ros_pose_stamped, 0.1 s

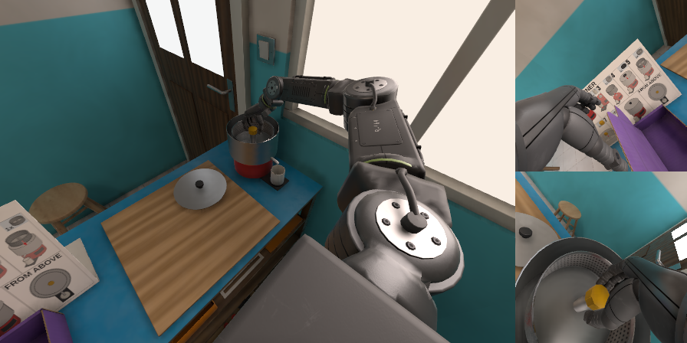R 564 -527 198, -3 0 -100, 98 22 -3, 39, tips 13 14 104, 18 65 105, 3 66 106, -11 66 103, -23 67 92. L 450 345 364, 0 0 -100, -100 0 0, 81, tips 13 10 103, 18 -89 104, 3 -90 105, -11 -90 102, -24 -88 86. Base. Head -47 47. Camera 107 -59 666, 46 -50 -73, -73 -68 0
right_pose: {position: {x: 0.5638, y: -0.5271, z: 0.1985}, orientation: {x: -0.625, y: -0.781, z: 0.010, w: 0.009}}
right_gripper: {position: 0.0391}
right_thumb: {thumb_x: 0.0127, thumb_y: 0.0137, thumb_z: 0.1043}
right_index: {index_x: 0.0181, index_y: 0.0651, index_z: 0.1052}
right_middle: {middle_x: 0.0034, middle_y: 0.0657, middle_z: 0.1057}
right_ring: {ring_x: -0.0108, ring_y: 0.0658, ring_z: 0.1025}
right_little: {little_x: -0.0230, little_y: 0.0673, little_z: 0.0919}
left_pose: {position: {x: 0.4505, y: 0.3454, z: 0.3641}, orientation: {x: 0.707, y: -0.707, z: -0.001, w: 0.001}}
left_gripper: {position: 0.0806}
left_thumb: {thumb_x: 0.0126, thumb_y: 0.0104, thumb_z: 0.1033}
left_index: {index_x: 0.0177, index_y: -0.0891, index_z: 0.1042}
left_middle: {middle_x: 0.0034, middle_y: -0.0896, middle_z: 0.1052}
left_ring: {ring_x: -0.0105, ring_y: -0.0901, ring_z: 0.1021}
left_little: {little_x: -0.0237, little_y: -0.0879, little_z: 0.0857}
base: {forward: 0.0000, left: 0.0000, turn_left: 0.000}
head: {pan: -0.821, tilt: 0.820}

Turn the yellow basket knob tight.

right_pose: {position: {x: 0.5654, y: -0.5263, z: 0.1994}, orientation: {x: -0.433, y: -0.901, z: -0.001, w: 0.001}}
right_gripper: {position: 0.0393}
right_thumb: {thumb_x: 0.0128, thumb_y: 0.0140, thumb_z: 0.1043}
right_index: {index_x: 0.0181, index_y: 0.0650, index_z: 0.1052}
right_little: {little_x: -0.0230, little_y: 0.0674, little_z: 0.0919}
left_pose: {position: {x: 0.4507, y: 0.3457, z: 0.3639}, orientation: {x: 0.707, y: -0.707, z: 0.000, w: 0.001}}
